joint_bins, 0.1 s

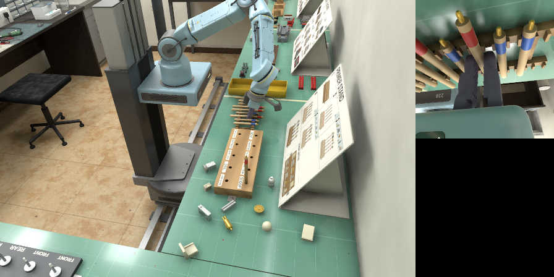R joints -5 59 -56 105 26 67 88, 449 -264 23, -26 -1 -97, 5 -100 0, 8. Torso joints 484. Base. Camera 588 -1319 743, -23 76 -61, 97 24 -7

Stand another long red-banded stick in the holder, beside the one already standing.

131 122 127 128 128 128 125 0 128 128 128 128
